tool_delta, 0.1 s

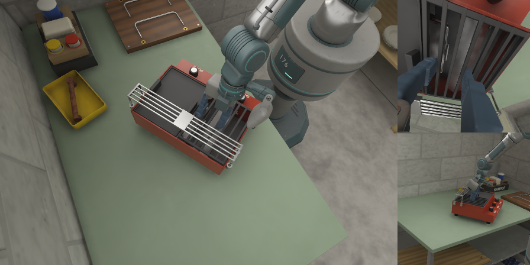R 105 590 282, -6 98 -20, 85 -6 -53, 55. Base. Camera 714, 7 92 39, 100 -7 0

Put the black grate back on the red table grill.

R500501501500500500490 B500500500
